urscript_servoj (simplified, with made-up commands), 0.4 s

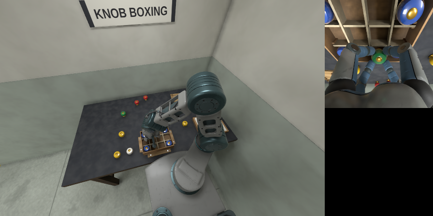R joints 55 -122 15 133 19 24 16, 366 109 57, 30 -2 -95, 71 67 21, 35, tips 0 -26 157, 27 0 157, 0 28 158, -27 0 157. Torso joints 574. Base. Camera 13 140 741, 61 -19 -77, -30 -95 0
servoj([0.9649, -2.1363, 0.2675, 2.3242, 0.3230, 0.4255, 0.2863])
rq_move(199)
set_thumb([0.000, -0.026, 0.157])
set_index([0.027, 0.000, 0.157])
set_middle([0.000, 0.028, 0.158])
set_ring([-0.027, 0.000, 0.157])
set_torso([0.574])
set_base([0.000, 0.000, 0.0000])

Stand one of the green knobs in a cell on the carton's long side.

servoj([0.9647, -2.1353, 0.2698, 2.3245, 0.3218, 0.4224, 0.2864])
rq_move(182)
set_thumb([0.000, -0.032, 0.157])
set_index([0.032, 0.000, 0.157])
set_middle([0.000, 0.033, 0.158])
set_ring([-0.033, 0.000, 0.157])
set_base([0.000, 0.000, -0.0002])
